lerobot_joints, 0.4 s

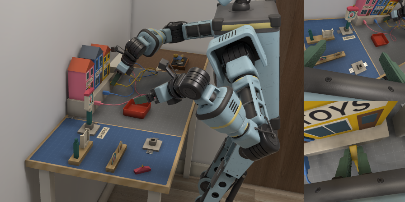R joints 82 19 -84 90 46 -81 73, 554 -52 56, 47 -1 -88, -2 -100 0, 13. L joints -22 49 74 119 -67 87 -28, 277 495 274, 68 -54 -50, -56 -82 12, 110. Torso joints 505. Base. Camera 64 1714 836, 15 -89 -43, -98 -20 7
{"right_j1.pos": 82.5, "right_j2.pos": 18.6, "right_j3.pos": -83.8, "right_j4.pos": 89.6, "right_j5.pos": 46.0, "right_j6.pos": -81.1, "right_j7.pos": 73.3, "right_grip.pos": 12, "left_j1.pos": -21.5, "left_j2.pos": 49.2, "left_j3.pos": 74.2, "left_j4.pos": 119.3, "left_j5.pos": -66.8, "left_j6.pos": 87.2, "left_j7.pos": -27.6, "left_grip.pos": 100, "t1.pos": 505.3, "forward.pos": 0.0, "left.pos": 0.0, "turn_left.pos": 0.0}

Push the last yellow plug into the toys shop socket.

{"right_j1.pos": 82.3, "right_j2.pos": 18.9, "right_j3.pos": -83.7, "right_j4.pos": 89.8, "right_j5.pos": 45.4, "right_j6.pos": -80.5, "right_j7.pos": 73.5, "right_grip.pos": 29, "left_j1.pos": -21.6, "left_j2.pos": 49.2, "left_j3.pos": 74.3, "left_j4.pos": 119.3, "left_j5.pos": -66.8, "left_j6.pos": 87.2, "left_j7.pos": -27.6, "left_grip.pos": 100, "t1.pos": 505.2, "forward.pos": -0.2, "left.pos": 0.0, "turn_left.pos": 0.0}
